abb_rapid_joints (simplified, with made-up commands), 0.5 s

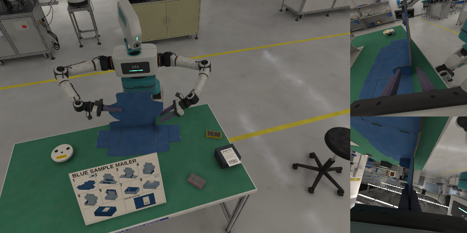R joints 109 59 -122 96 6 54 73, 474 -104 174, 2 98 -20, -100 0 -9, 3. L joints 101 59 -110 90 -28 59 -84, 495 161 87, 2 -83 -56, -100 0 -4, 52. Torso joints 257. Base. Camera 1542 168 1182, -69 6 -72, 10 100 -1
T_ROB_R: MoveAbsJ [108.8,59.1,-122.1,96.2,6.0,54.0,72.6], v10, fine, tool0;
T_ROB_R: g_MoveTo 2.6;
T_ROB_L: MoveAbsJ [100.5,59.4,-110.1,89.6,-28.0,59.0,-84.4], v10, fine, tool0;
T_ROB_L: g_MoveTo 51.9;
Set_torso [257.3];
Set_base [0.0,0.0,0.0];

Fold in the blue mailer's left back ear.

T_ROB_R: MoveAbsJ [107.2,58.5,-122.2,95.3,6.3,54.3,71.5], v30, fine, tool0;
T_ROB_R: g_MoveTo 0.2;
T_ROB_L: MoveAbsJ [97.7,60.3,-104.2,96.3,-17.5,52.2,-89.5], v200, fine, tool0;
T_ROB_L: g_MoveTo 29.9;
Set_torso [254.4];
Set_base [0.0,-0.1,0.0];
